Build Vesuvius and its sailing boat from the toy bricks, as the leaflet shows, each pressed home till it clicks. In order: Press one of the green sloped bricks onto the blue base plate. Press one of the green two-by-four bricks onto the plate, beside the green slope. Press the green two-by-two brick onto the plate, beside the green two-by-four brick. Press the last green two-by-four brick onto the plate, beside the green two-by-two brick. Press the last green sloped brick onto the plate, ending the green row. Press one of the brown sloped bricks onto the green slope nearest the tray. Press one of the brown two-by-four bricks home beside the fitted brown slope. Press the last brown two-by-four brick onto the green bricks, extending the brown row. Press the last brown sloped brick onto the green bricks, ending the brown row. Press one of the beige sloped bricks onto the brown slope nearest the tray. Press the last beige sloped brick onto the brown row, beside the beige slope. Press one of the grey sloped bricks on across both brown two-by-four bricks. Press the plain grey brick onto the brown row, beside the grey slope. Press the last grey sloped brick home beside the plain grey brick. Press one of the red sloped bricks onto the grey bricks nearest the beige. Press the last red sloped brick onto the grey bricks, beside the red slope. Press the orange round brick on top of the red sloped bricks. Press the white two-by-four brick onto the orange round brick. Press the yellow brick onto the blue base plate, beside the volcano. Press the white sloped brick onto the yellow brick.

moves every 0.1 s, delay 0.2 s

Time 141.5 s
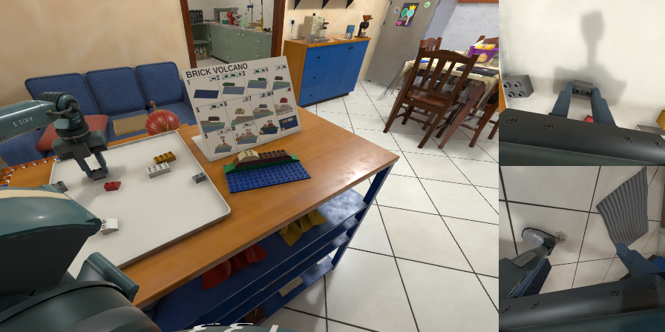C539 R572705182479591463521467408110e614587194 L384602371500600500587500550031e384540296 E530539

L517451502500510500500
L534456504500515500500
L551468506499519500500
L561483507499523500500
L564492508500525499500
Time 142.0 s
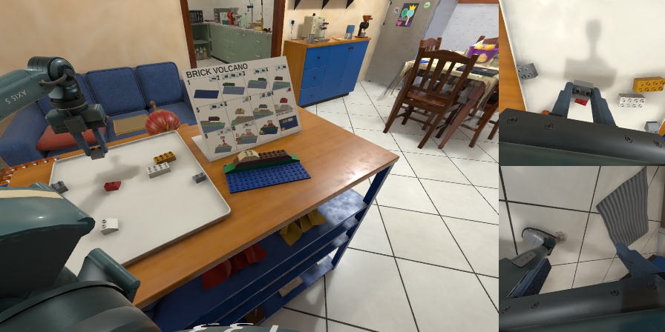C539 R572705182479591463521467408110e614587194 L397581372500600500595500531031e386540299 E530539

L564498507500526499500
L564500507500527499500
L564500507500529499500
Re500500500 L563500507500529499500e524497528
L562500507500529500500
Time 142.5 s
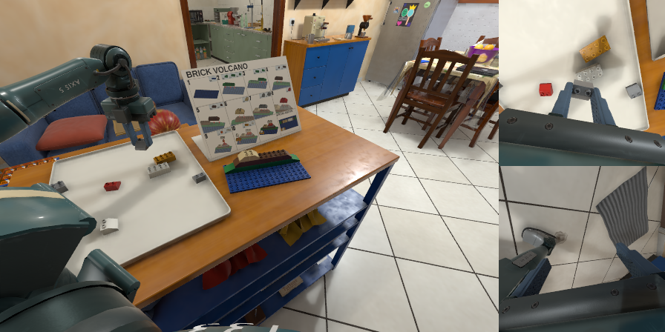C539 R572705182479591463521467408110e614587194 L430579376500600501599500483031e394540312 E530539

L562499507501529500500
L562500507500530499500
L562500507500529499500
L563500507500528499500
L564500507501527500500
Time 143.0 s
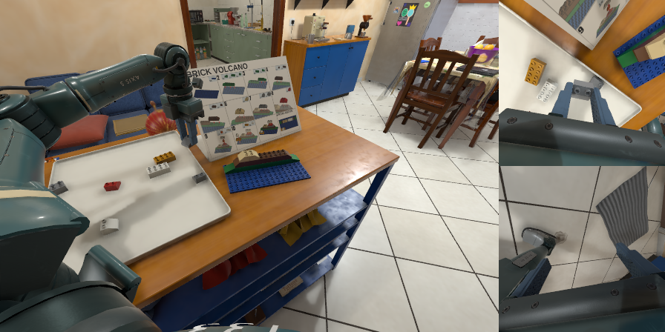C539 R572705182479591463521467408110e614587194 L463579380501600500576500435031e411539327 E530539

L564500507501526500500
L563500507501524500500
L561502507501520499500
L556504507501517499500
L546509505501513500500
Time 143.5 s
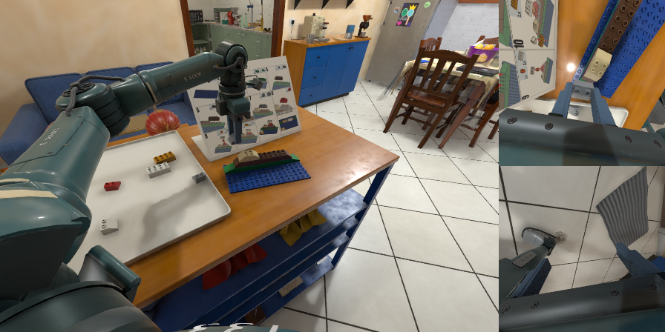C539 R572705182479591463521467408110e614587194 L493579383501600501543501410031e432538336 E530539

L535513504501509500500
L521516502
L510514501500502499500
L503509501
hold
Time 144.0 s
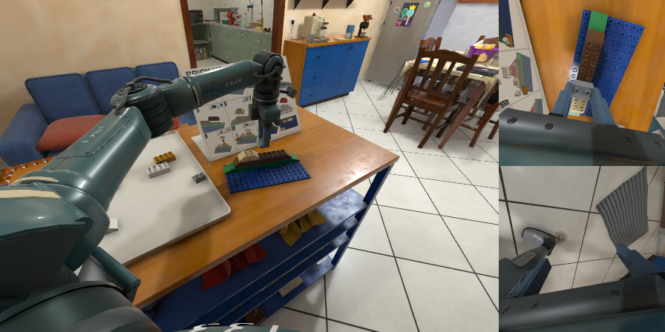C539 R572705182479591463521467408110e614587194 L512584386501600502527501404031e452539339 E530539

hold
hold
L500501499
L500502498
L500503497
L500504497e498499501
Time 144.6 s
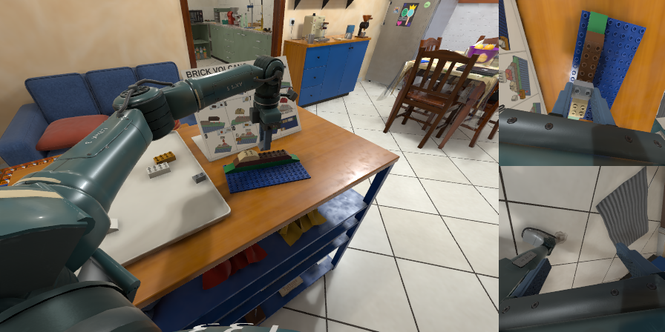C539 R572705182479591463521467408110e614587194 L513586385502600502526501404031e452541339 E530539

L500507498e497500500
L500509499
L499510500
L498509500
L499507499
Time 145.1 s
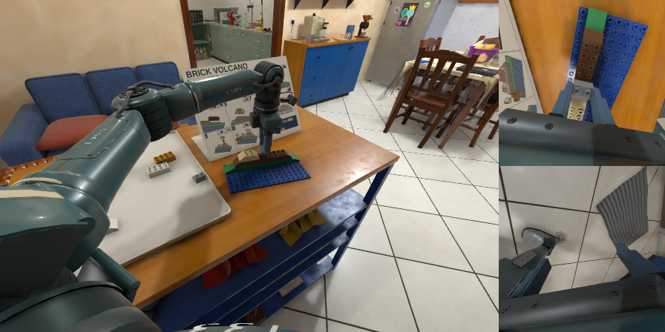C539 R572705182479591463521467408110e614587194 L513590385502600502526501404031e451541339 E530539

L500506499
L500504500
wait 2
L500501500
L500500500
L500504500
L500509500
L500513500
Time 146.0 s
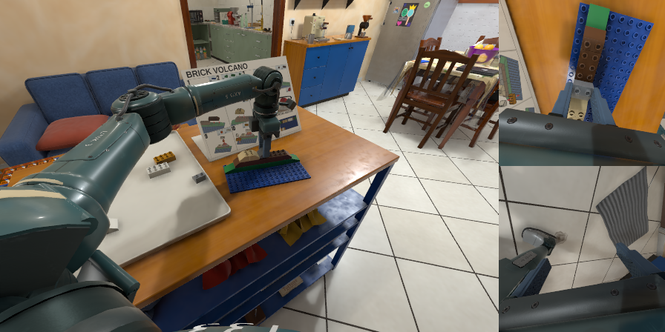C539 R572705182479591463521467408110e614587194 L512592384502600502526501404031e451542339 E530539

L500515500
hold
hold
L499510500
L499507500
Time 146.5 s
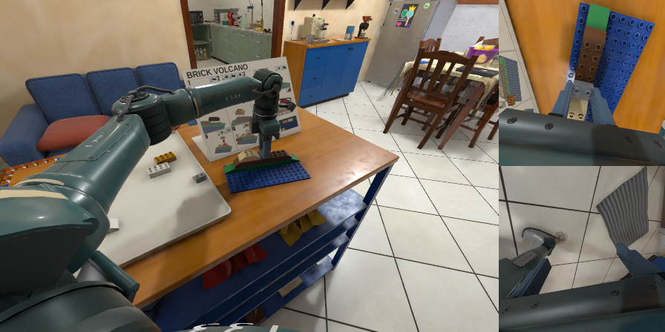C539 R572706182479591463521468408110e614587195 L512593385502600502526502404031e451543340 E530539

L499505500
L499503500
L500502500
hold
hold
L499502500500500501515
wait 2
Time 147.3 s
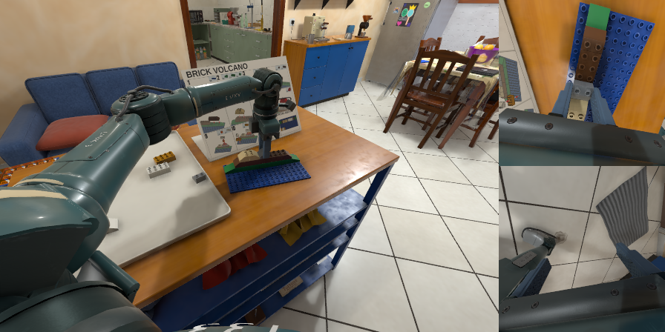C539 R572705182479591463521467408110e614587194 L512593385502600502526501404031e450543339 E530539

hold
L501494500
L501483500
L492473498500499500500
L476469496499498500500
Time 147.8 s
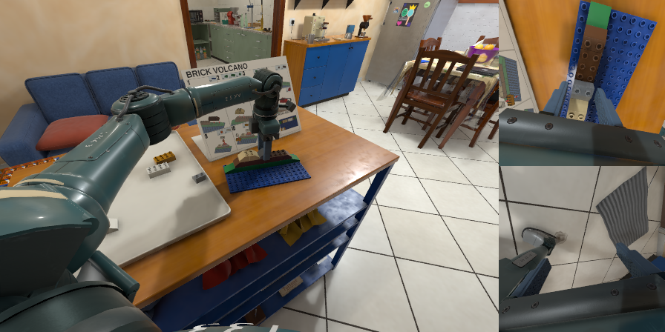C539 R572705182479591463521467408110e614587194 L512592384501600502526502404046e451542339 E530539

L459474493499496500500
L445485490500495500500
L438496488500495500500
L435501487499494500500
L435503487499493500500
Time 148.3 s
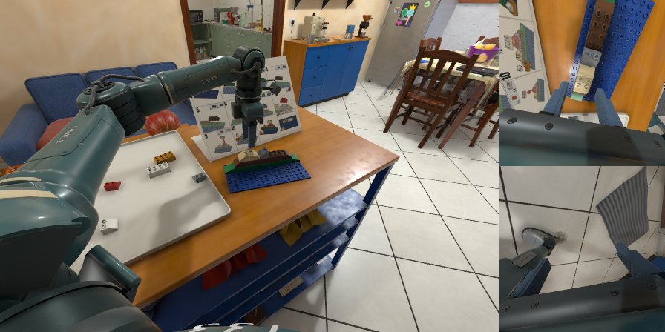C539 R572705182479591463521467408110e614587194 L494580381501600502532502405046e429538335 E530539

L435503487499493500500
L435503487499493501500
L435503487499492501500
L436502488499491500500
L436502488499491500500
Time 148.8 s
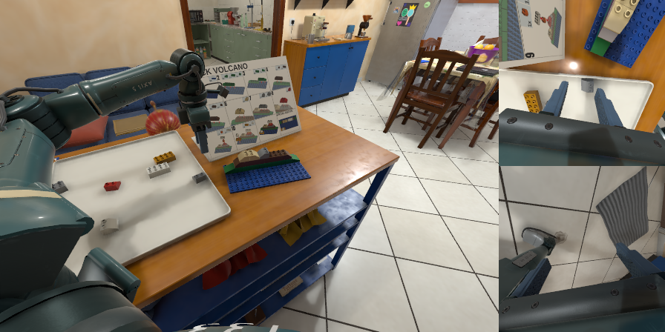C539 R572705182479591463521467408110e614587194 L460582374501600502544501410046e403540320 E530539

L435502487499492501500
L436503487499492501500
L436502488500491500500
L435502488500491500500
L436502488500492501500e483500469
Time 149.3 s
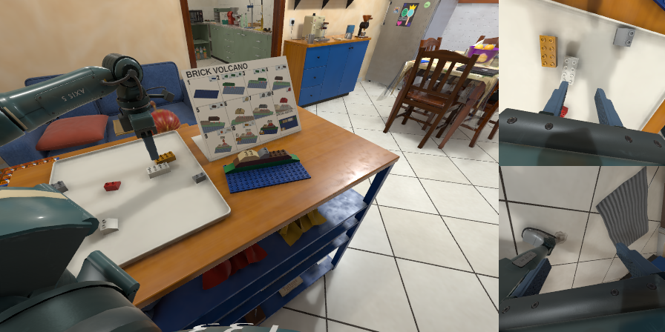C539 R572705182479591463521467408110e614587194 L426583367501600501557500418046e387540301 E530539

L436503488499493501500e486502472
L436503488499493501500e489503475
L436503488500493500500
L439504488500494500500
L443505489500495501500
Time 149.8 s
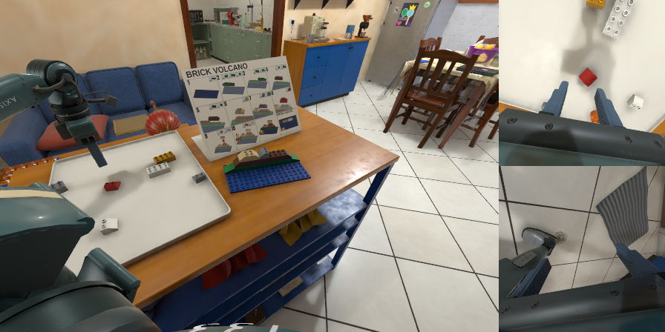C539 R572705182479591463521467408110e614587194 L392584361501600500568500427046e380540286 E530539

L452509491500496501500
L462513493
L475516495500499501500
L487515497500499501500
L495511499
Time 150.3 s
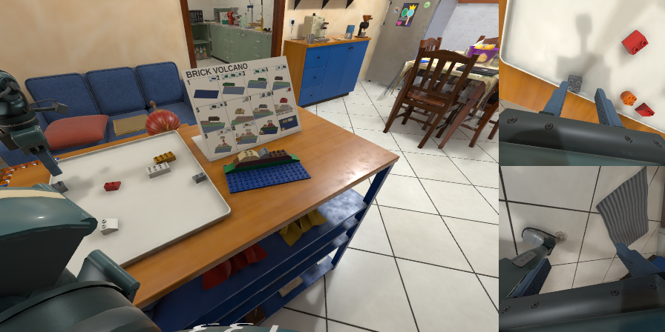C539 R572705182479591463521467408110e614587194 L368588356501600500573500432046e379539282 E530539

L498505500
hold
hold
L500507500e499503501
L500515501e499505501
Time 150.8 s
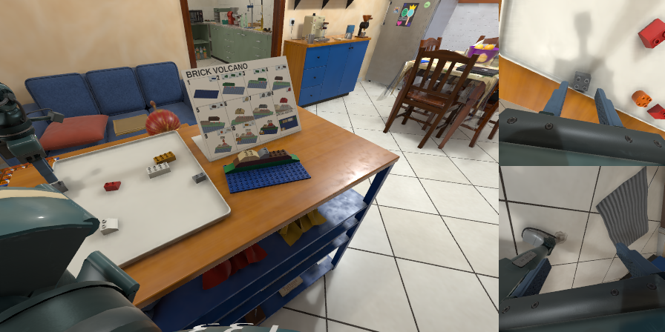C539 R572705182479591463521467408110e614587194 L364593355500600500573500432046e379539281 E530539

L500520501
L500521500500499500500
L500517500
L500511500
L501506500
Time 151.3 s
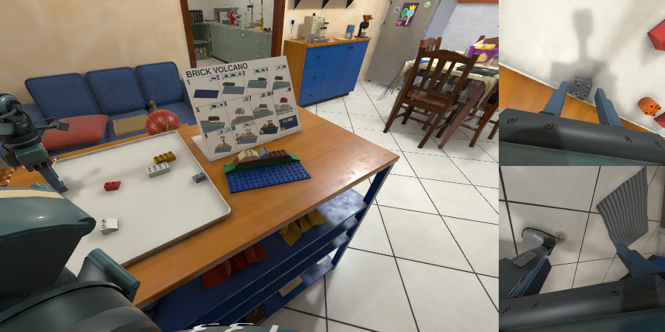C539 R572705182479591463521467408110e614587194 L364601356500600500574500433046e379540282 E530539

hold
L500500500
hold
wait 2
L500500500500500500493
hold
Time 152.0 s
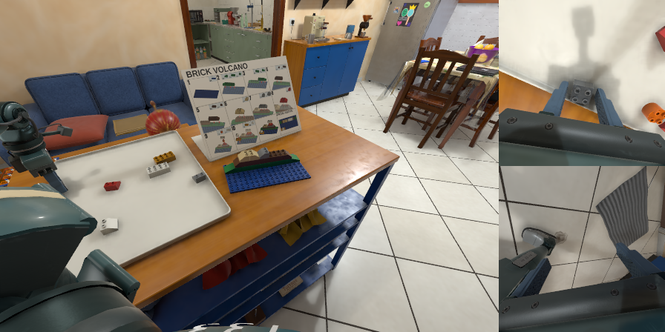C539 R572705182479591463521467408110e614587194 L364603356500600500574500433046e379541282 E530539

L500500500500500500493
L500500500500500500493
L500500500500500500493
L500500500500500500493
hold
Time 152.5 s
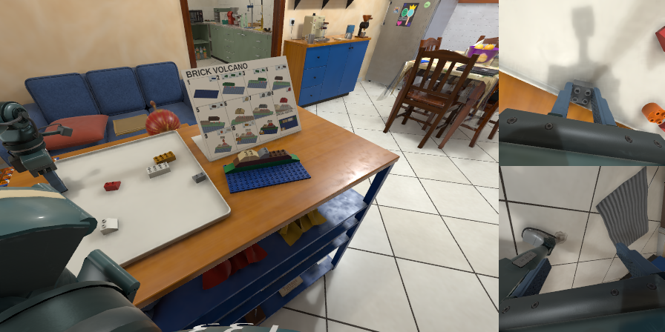C539 R572705182479591463521467408110e614587194 L364603356500600500574500433031e379541282 E530539

L500500500500500500493
L500494500
L500484500
L503469501500501500500
L510455502500502500500
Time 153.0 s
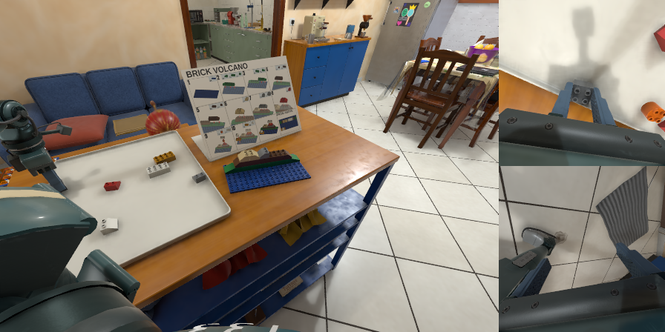C539 R572705182479591463521467408110e614587194 L365601356500600500574500433031e379540282 E530539

L523453505500503500500e500501505
L541461508499504500500
L555474512499505500500
L562487512500505500500
L565495512500506499500
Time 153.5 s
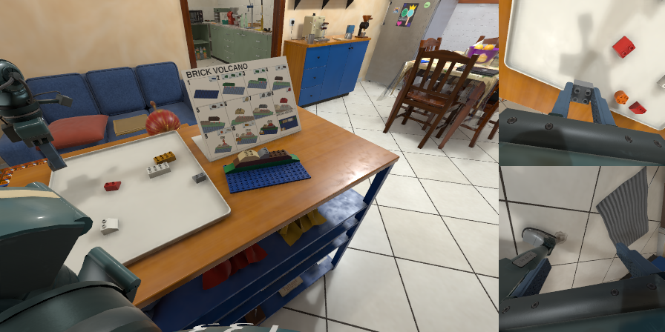C539 R572705182479591463521467408110e614587194 L380581359500600500570500429031e380540285 E530539

L566499513500507499500
L566500514500507499500
L565500513500507499500
L565500512500508499500
L566500512500508499500
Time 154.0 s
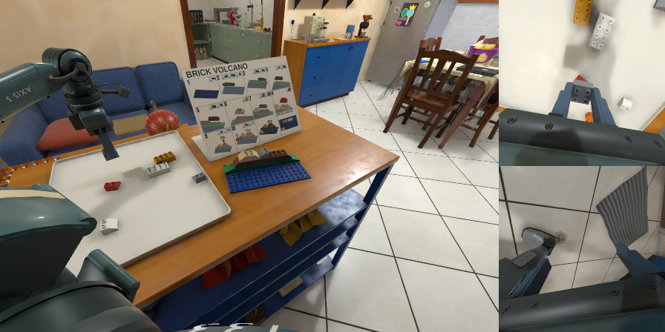C539 R572705182479591463521467408110e614587194 L414579366500600500561500421031e385539298 E530539

L565500513501508500500
L564500513501508500500
Re500500500 L564500513501508499500e533498536
L565500513500508499500
L565499513500507500500
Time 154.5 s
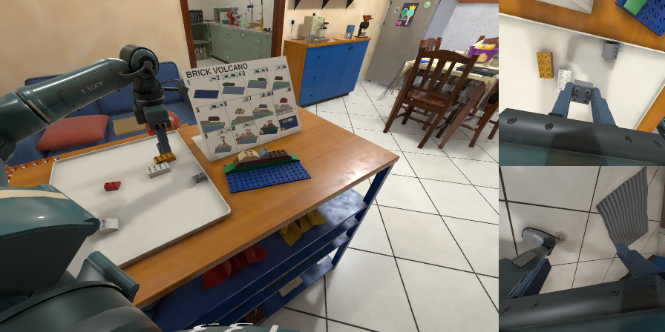C539 R572705182479591463521467408110e614587194 L448579372500600501549500413031e399540317 E530539

L565500512500507500500
L565500512501507499500
L564500513501507499500
L565500513501507500500
L565499513501506500500
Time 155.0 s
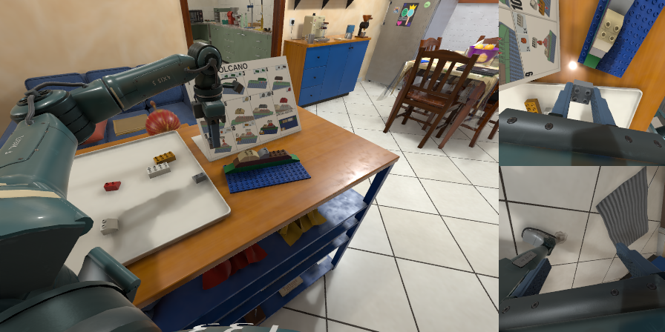C539 R572705182479591463521467408110e614587194 L482578379501600501537500407031e424539333 E530539

L562500512501505500500
L557503512501504499500
L548507510501504499500
L538512508
L525514506501501500500
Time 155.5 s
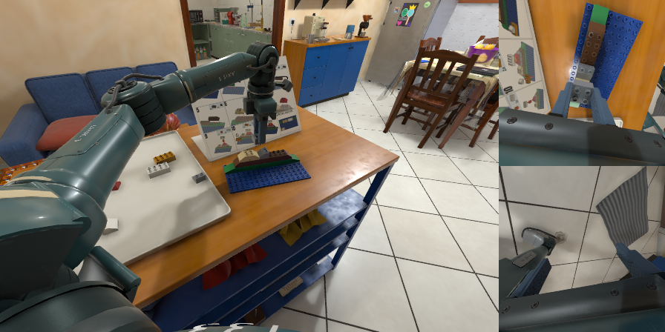C539 R572705182479591463521467408110e614587194 L511579385501600501529500404031e448538339 E530539

L513515503
L505511501
hold
L500501501
L500500501500501500500
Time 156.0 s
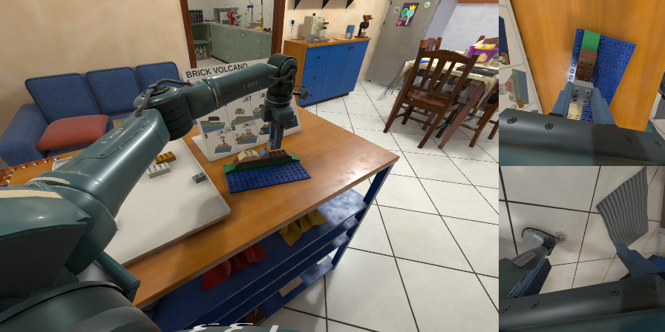C539 R572705182479591463521467408110e614587194 L520586386501600502528501404031e461540339 E530539

hold
hold
L500502500
L500506500499500500500
L500509499
L500511499
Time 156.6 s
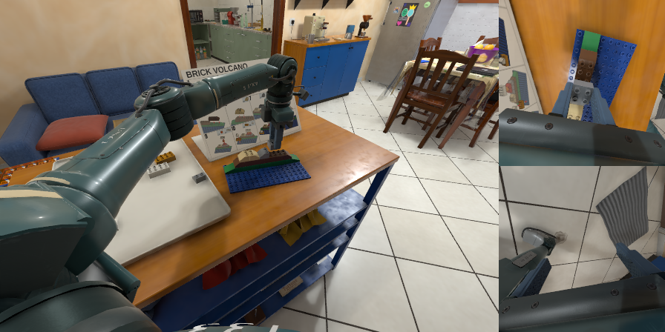C539 R572705182479591463521467408110e614587194 L520586387501600502527501404031e462540339 E530539

L499510499
L498509500
L498507500
L498506500
hold
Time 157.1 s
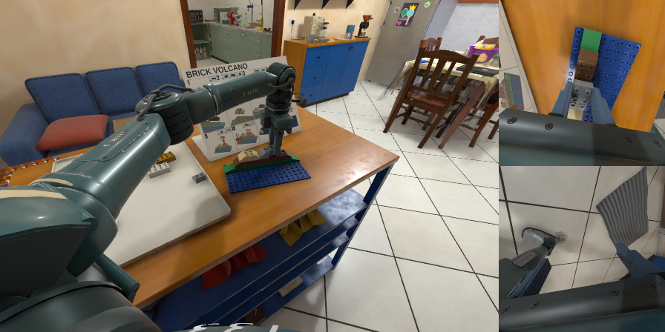C539 R572705182479591463521467408110e614587194 L520591386501600501527500404031e461543339 E530539

L499503500
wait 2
L500501500
hold
L500504500
L500509500
L500513500
